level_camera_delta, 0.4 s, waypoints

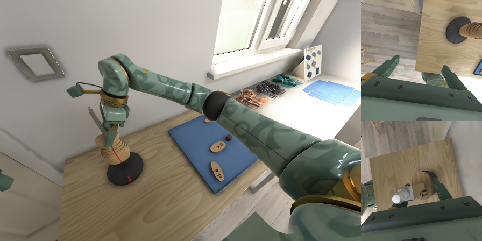R -240 300 260, -39 88 -26, -55 0 83, 59. L -364 221 55, 0 100 0, 88 0 47, 110. Base. Head -28 42. Camera 519, 0 67 74, 100 0 0

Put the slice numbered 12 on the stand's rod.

R535478522 L500500500
